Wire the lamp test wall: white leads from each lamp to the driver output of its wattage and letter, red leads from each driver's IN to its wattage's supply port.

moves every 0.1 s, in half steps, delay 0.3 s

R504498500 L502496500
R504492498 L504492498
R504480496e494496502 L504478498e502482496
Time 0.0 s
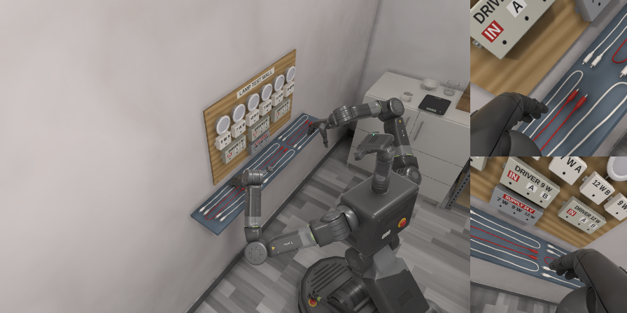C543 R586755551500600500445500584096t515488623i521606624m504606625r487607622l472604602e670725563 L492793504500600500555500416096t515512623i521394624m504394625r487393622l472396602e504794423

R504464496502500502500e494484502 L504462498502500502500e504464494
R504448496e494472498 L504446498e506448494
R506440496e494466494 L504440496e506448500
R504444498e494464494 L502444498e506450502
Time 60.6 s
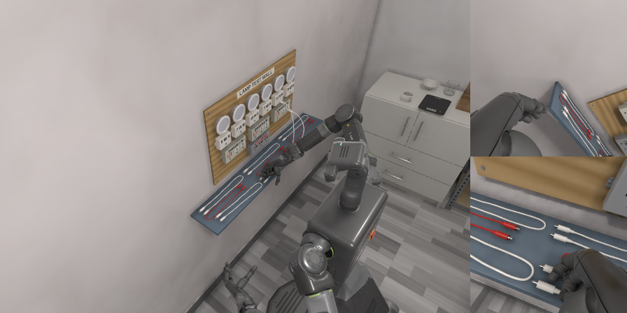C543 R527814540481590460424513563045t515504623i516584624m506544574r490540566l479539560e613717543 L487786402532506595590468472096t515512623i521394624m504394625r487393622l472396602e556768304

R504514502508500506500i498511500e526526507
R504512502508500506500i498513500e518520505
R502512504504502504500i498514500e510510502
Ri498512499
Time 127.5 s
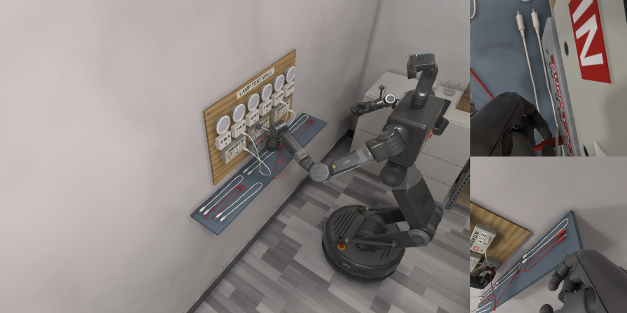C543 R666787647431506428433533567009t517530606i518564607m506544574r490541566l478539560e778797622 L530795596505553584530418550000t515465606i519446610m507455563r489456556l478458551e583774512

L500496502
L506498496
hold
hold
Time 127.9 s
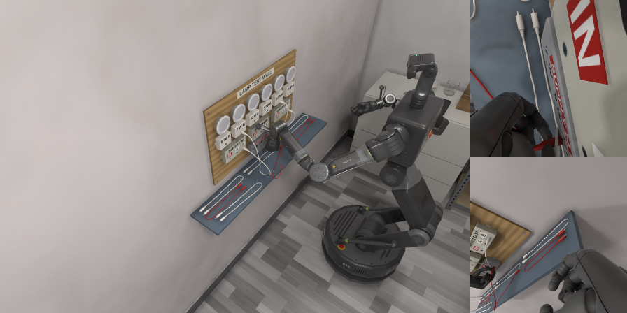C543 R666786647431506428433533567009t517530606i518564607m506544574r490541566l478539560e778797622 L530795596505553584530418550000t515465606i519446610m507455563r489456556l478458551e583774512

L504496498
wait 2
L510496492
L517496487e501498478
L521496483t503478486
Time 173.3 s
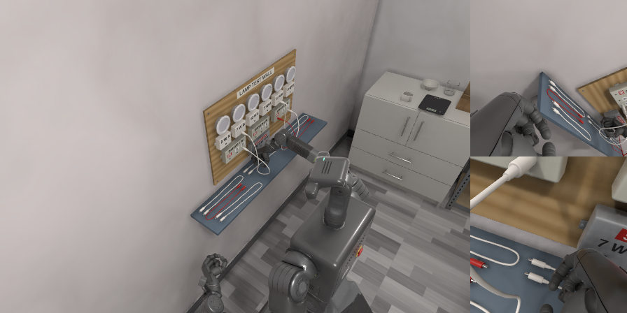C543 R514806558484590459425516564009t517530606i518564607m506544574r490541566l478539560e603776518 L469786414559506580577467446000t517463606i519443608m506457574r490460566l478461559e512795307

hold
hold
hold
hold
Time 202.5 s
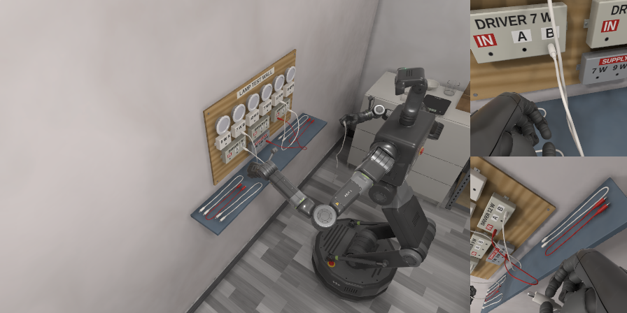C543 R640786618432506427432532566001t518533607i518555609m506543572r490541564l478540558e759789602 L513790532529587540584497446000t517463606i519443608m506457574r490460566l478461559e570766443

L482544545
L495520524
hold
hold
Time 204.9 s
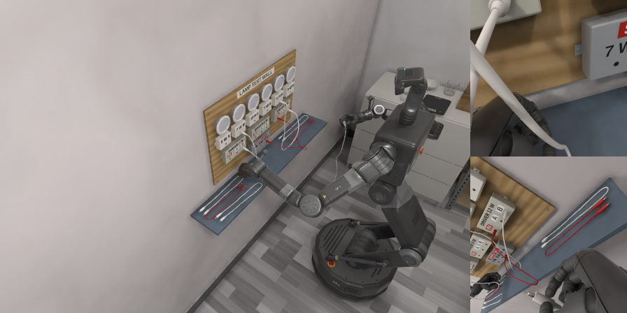C543 R640786618432506427432532566001t518533607i518555609m506543572r490541564l478540558e759789602 L502811551523591535584500445000t517463606i519443608m506457574r490460566l478461559e565778466

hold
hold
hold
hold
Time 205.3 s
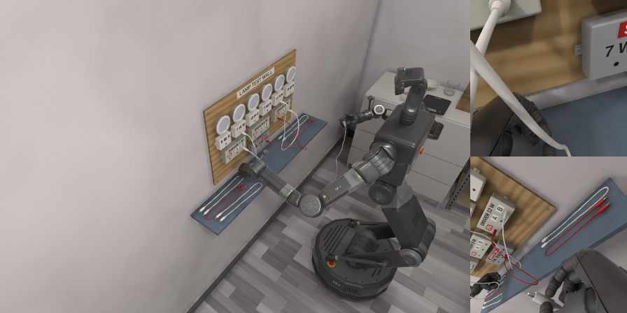C543 R640786618432506427432532566001t518533607i518555609m506543572r490541564l478540558e759789602 L502811551523591535584500445000t517463606i519443608m506457574r490460566l478461559e565778466

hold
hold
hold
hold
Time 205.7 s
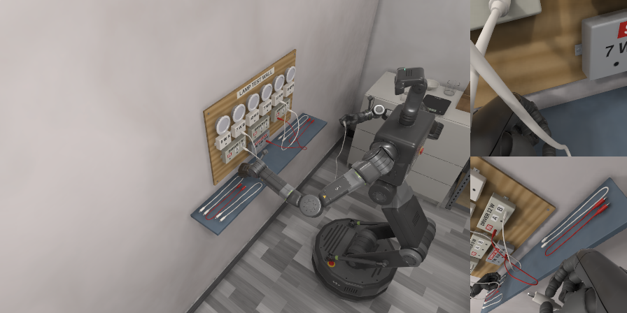C543 R640786618432506427432532566001t518533607i518555609m506543572r490541564l478540558e759789602 L502811551523591535584500445000t517463606i519443608m506457574r490460566l478461559e565778466

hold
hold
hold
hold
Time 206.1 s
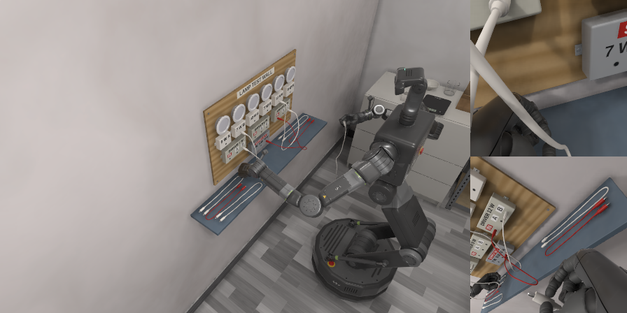C543 R640786618432506427432532566001t518533607i518555609m506543572r490541564l478540558e759789602 L502811551523591535584500445000t517463606i519443608m506457574r490460566l478461559e565778466

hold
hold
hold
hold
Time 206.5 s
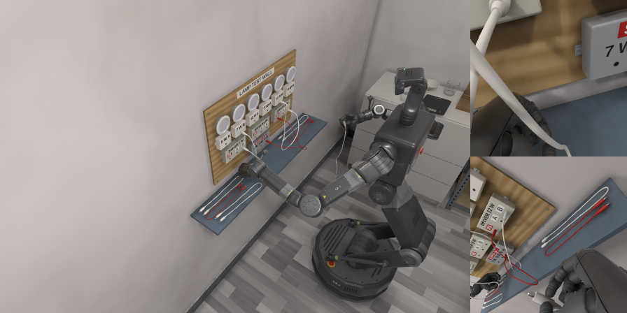C543 R640786618432506427432532566001t518533607i518555609m506543572r490541564l478540558e759789602 L502811551523591535584500445000t517463606i519443608m506457574r490460566l478461559e565778466

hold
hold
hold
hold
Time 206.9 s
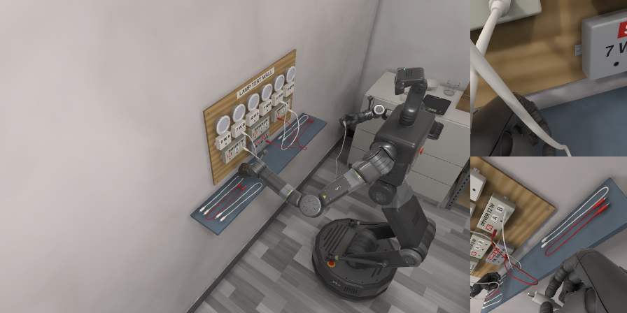C543 R640786618432506427432532566001t518533607i518555609m506543572r490541564l478540558e759789602 L502811551523591535584500445000t517463606i519443608m506457574r490460566l478461559e565778466

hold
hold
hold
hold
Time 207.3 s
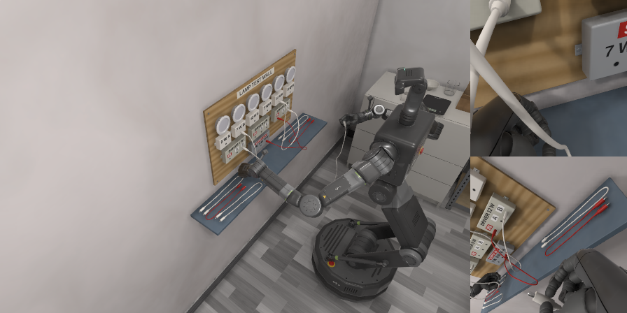C543 R640786618432506427432532566001t518533607i518555609m506543572r490541564l478540558e759789602 L502811551523591535584500445000t517463606i519443608m506457574r490460566l478461559e565778466

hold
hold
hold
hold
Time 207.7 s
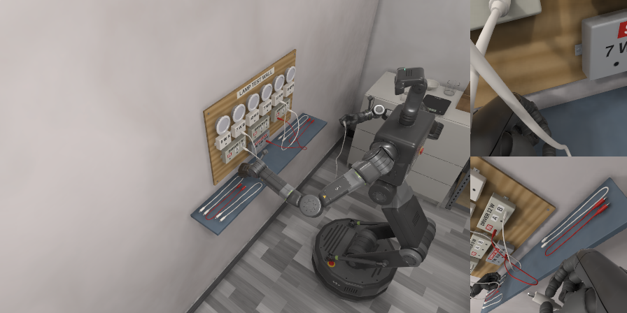C543 R640786618432506427432532566001t518533607i518555609m506543572r490541564l478540558e759789602 L502811551523591535584500445000t517463606i519443608m506457574r490460566l478461559e565778466

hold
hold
Rt500503498r500500501 L511482486
Rt500506497i501494497r500500499l501500499 L521462469
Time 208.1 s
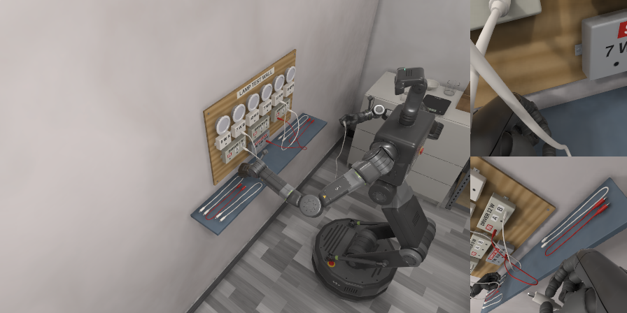C543 R640786618432506427432532566001t518533607i518555609m506543572r490541564l478540558e759789602 L502811551523591535584500445000t517463606i519443608m506457574r490460566l478461559e565778466

Rt501509495i502491494m500500497r500500497l501500498 L535436443
Rt501511494i502488493 L545418428502500498500
Rm500500497r500500497l500500498 L554406420508500490500
Rm500500497r500500497l500500498 L558404418517498481500
Rm500500497l500501498 L559410423525496469500
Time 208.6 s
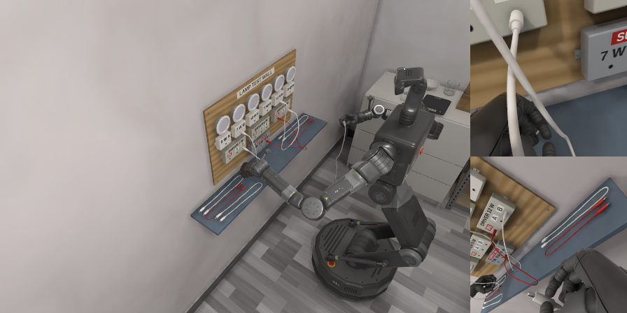C543 R640786618432506427432532566000t517534607i518555609m506543572r490541563l479540557e759789602 L505805545523591535584500445000t517463606i519443608m506457574r490460566l478461559e567775458

Ri498489492m500500497r500501497l501501498 L565420433532494461500e546450414
L582442460536494456500e557496436
Rt502511494m500500497r500501497l500501498 L603472487536494454500e568546459
L618500513536492454500
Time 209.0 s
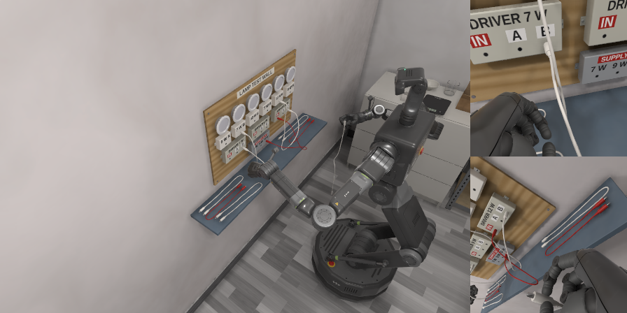C543 R640786618432506427432532566000t517534607i523554610m506543567r490541560l479540555e759789602 L516787530531584544585497447000t517463606i519443608m506457574r490460566l478461559e572764439

L625518530534492455500
Rm500502499r500501499l500501499 L628526538534492457500
L628528540534494459500
L628530540536494458500
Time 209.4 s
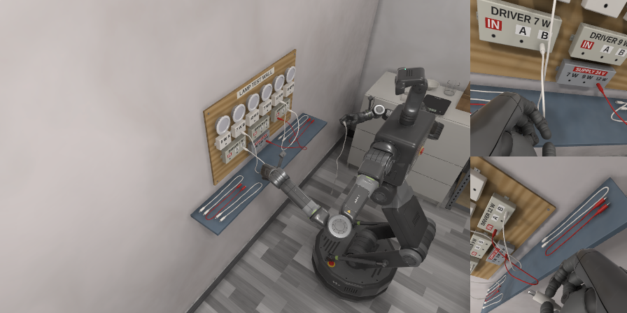C543 R640786618432506427432532566000t517534607i518555609m506543564r490542557l478541552e759789602 L535779526549560563585485449000t517463606i519443608m506457574r490460566l478461559e585769429

L624530540534494459500
L603524535527494467500
L577516525521496475500
L543508516513498485500
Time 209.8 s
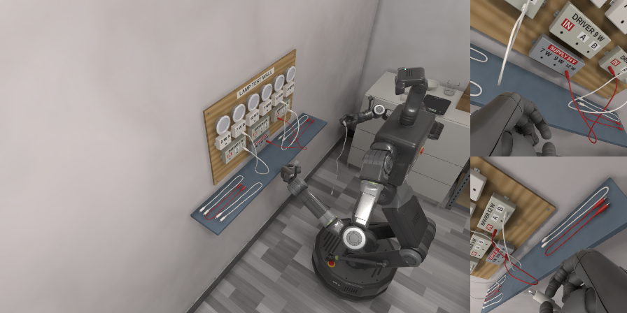C543 R640786618432506427432532566001t518534607i519555609m506545563r490543556l478542551e759789602 L561783534558529576582474448000t517463606i519443608m506457574r490460566l478461559e604786429

hold
hold
hold
hold
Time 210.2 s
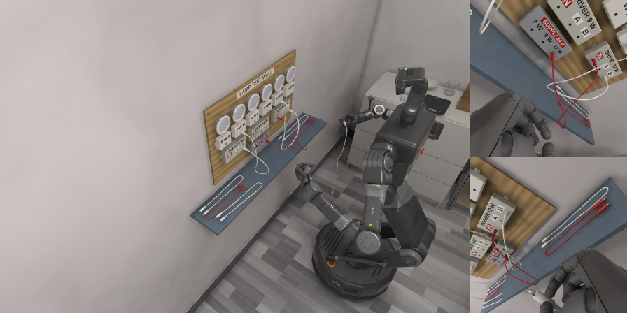C543 R640786618432506427432532566001t518534607i519555609m506545563r490543556l478542551e758789602 L577786539558507581578468447000t517463606i519443608m506457574r490460566l478461559e620794431

hold
L496500500
hold
hold
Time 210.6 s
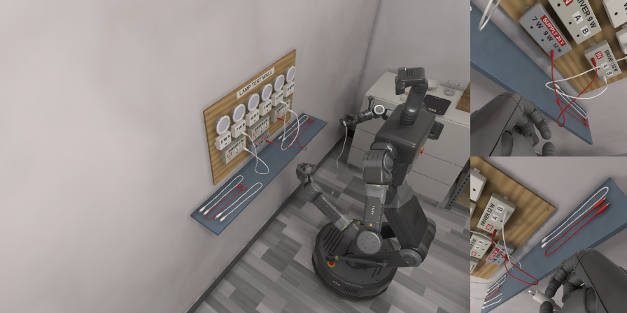C543 R640786618432506427432532566001t518534607i519555609m506545563r490543556l478542551e758789602 L578786540558505581578468446000t517463606i519443608m506457574r490460566l478461559e620794431

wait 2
B500503500
B500508500
B500515500
B500522500
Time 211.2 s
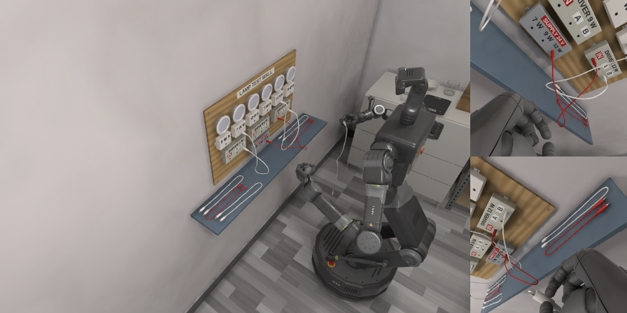C543 R640786618432506427432532566001t518534607i519555609m506545563r490543556l478542551e758789602 L577786540558506581578468446000t517463606i519443608m506457574r490460566l478461559e620794431

B500529500
B500536500
B500542500
B500547500
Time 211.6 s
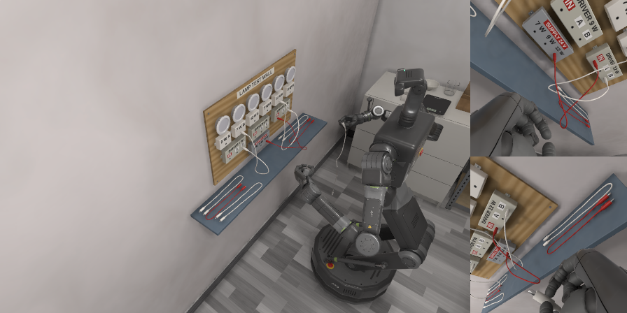C543 R637786615432506427432532566001t518534607i519555609m506545563r490543556l478542551e755789598 L574786536558506581578468446000t517463606i519443608m506457574r490460566l478461559e617794427

B500552501
B501556501
B501560500
B500565500
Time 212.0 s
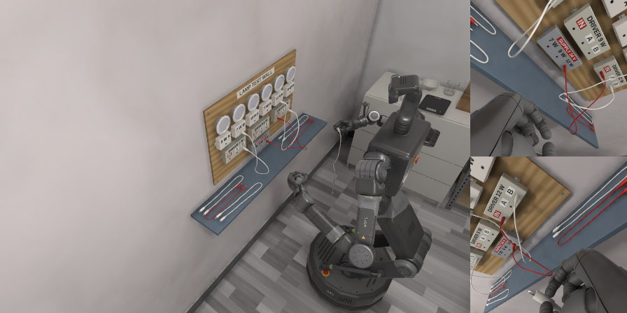C543 R628786604432506427432532566001t518534607i519555609m506545563r490543556l478542551e745789585 L565786525558506581578468446000t517463606i519443608m506457574r490460566l478461559e606794414

B500568500
B500571500
B501573500
B500573501
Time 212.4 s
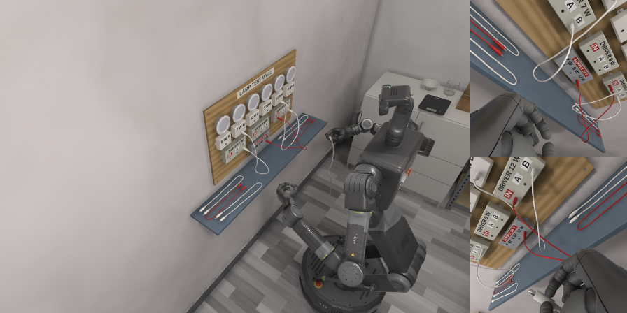C543 R611786583432506427432532566001t518534607i519555609m506545563r490543556l478542551e729789566 L548786504558506581578468446000t517463606i519443608m506457574r490460566l478461559e591794396

B500575501
B500574500
B501573500
B501571500
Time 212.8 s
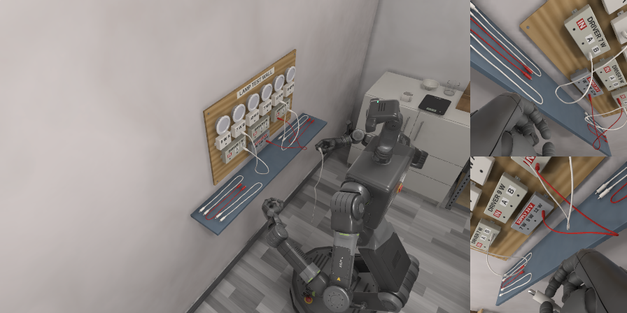C543 R592786560432506427432532566001t518534607i519555609m506545563r490543556l478542551e710789544 L529786481558506581578468446000t517463606i519443608m506457574r490460566l478461559e572794373

B500570501
B500567500
B500564500
B500560500
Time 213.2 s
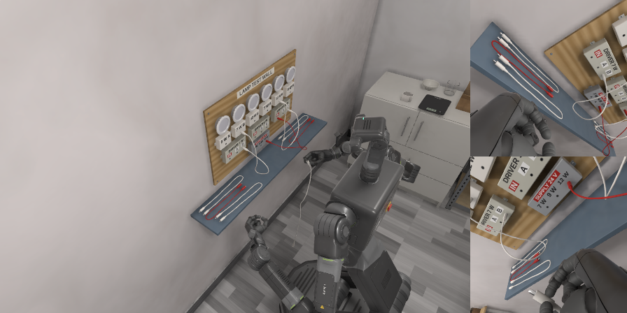C543 R572786536432506427432532566001t518534607i519555609m506545563r490543556l478542551e691789520 L510786457558506581578468446000t517463606i519443608m506457574r490460566l478461559e553794349

B500555501
B500551501
B500546500
B500541500
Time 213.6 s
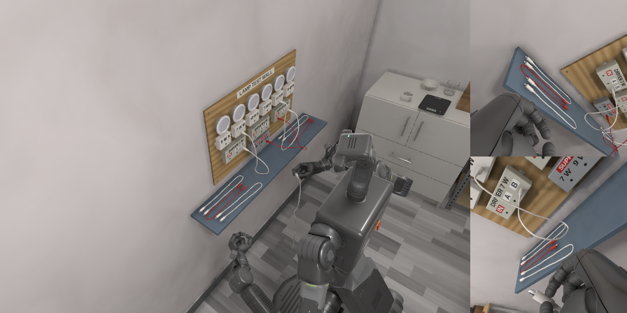C543 R555786515432506427432532566001t518534607i519555609m506545563r490543556l478542551e674789500 L493786437558505581578468447000t517463606i519443608m506457574r490460566l478461559e536794329

B501535500
B501528500
B500521500
B500514500
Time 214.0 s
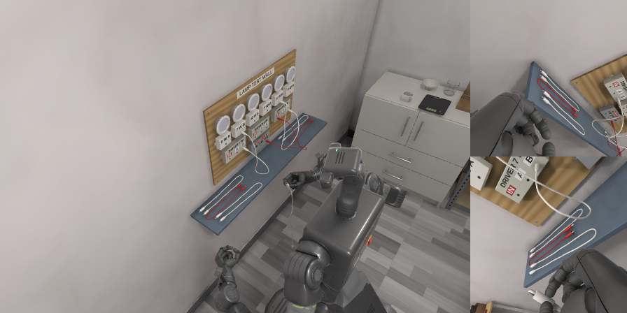C543 R543786500432506426431532566001t518534607i519555609m506545563r490543556l478542551e662789485 L480786421558505581578468447000t517463606i519443608m506457574r490460566l478461559e524794314

B500507500
hold
hold
hold
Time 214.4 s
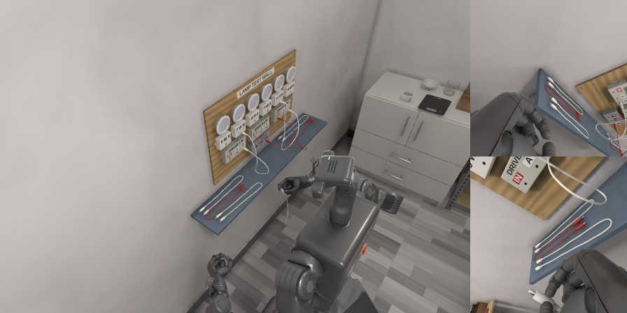C543 R537786493433506426431532566001t518534607i519555609m506545563r490543556l478542551e655789478 L474786414558505581578468447000t517463606i519443608m506457574r490460566l478461559e518794306

hold
hold
hold
hold
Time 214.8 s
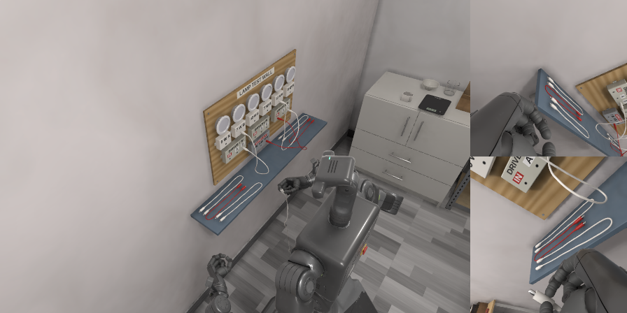C543 R537786493432506426431532566001t518534607i519555609m506545563r490543556l478542551e655789477 L474786414558506581578468447000t517463606i519443608m506457574r490460566l478461559e518794306

hold
hold
hold
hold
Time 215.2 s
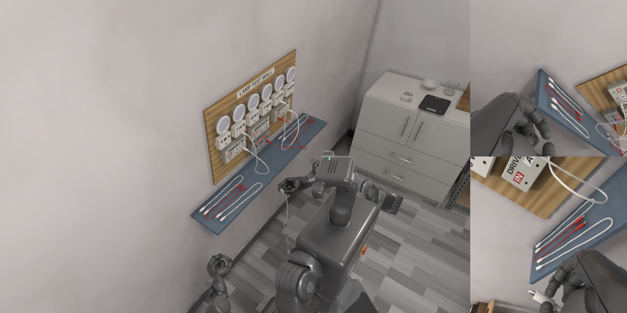C543 R537786493433506426431532566001t518534607i519555609m506545563r490543556l478542551e655789477 L474786414558506581578468447000t517463606i519443608m506457574r490460566l478461559e518794306

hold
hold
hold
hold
